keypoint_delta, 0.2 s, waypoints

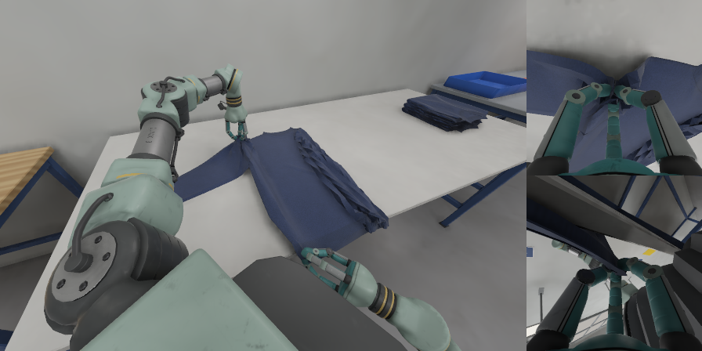R 114 450 187, -82 0 58, -58 -5 -81, 1, tips 0 -4 149, 12 7 147, -4 6 149. L -109 411 691, 2 100 5, 17 -6 98, 6, tips 0 8 146, 10 -7 146, -10 -7 146. Base. Head 41 43. Camera 487, 0 68 73, 100 0 0

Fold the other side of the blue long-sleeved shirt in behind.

R505495502500502498505496506t500512493i488493493m515489490 L512488504502500503504500514t500488493i484510490m515510490 B500500500
